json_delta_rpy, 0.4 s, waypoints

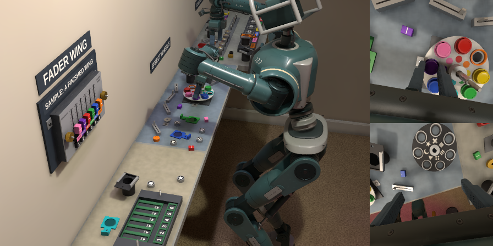R 363 -378 1018, -1 0 -100, -13 -99 0, 110. L 385 -41 908, 27 -2 -96, -1 -100 2, 24. Base. Camera 6 1742 1885, 20 -83 -53, -97 -23 0

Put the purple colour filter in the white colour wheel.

{"right": {"position": {"x": 0.3, "y": 0.0, "z": -0.3}, "rotation": {"roll": 0.0, "pitch": 0.0, "yaw": 0.4}}, "left": {"position": {"x": -0.1, "y": 0.3, "z": -7.1}, "rotation": {"roll": -1.3, "pitch": 0.3, "yaw": 0.5}, "grip": 0.13}, "base": {"forward": -0.1, "left": 0.0, "turn_left": 0.0}}
